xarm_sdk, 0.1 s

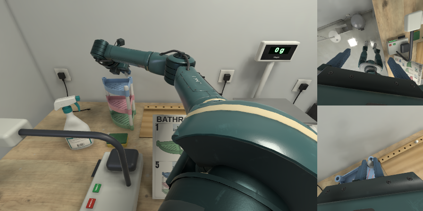R 581 -587 294, 18 -73 -66, -97 -24 -1, 19. L 403 106 516, 0 0 -100, 0 -100 0, 110. Base. Head -58 34. Camera 76 -75 568, 43 -70 -57, -85 -52 0
right.set_servo_cartesian([581.1, -587.5, 294.4, -179.5, -48.7, -76.5])
right.set_gripper_position(148)
left.set_servo_cartesian([403.0, 106.4, 516.2, -180.0, 0.0, 0.0])
left.set_gripper_position(850)
base.move(0.0, 0.0, 0.0)
head.move(-58.4, 34.4)

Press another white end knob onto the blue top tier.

right.set_servo_cartesian([581.1, -587.3, 294.3, -179.5, -48.7, -76.3])
right.set_gripper_position(3)
left.set_servo_cartesian([402.8, 106.2, 516.3, -180.0, 0.0, 0.0])
head.move(-58.3, 34.4)
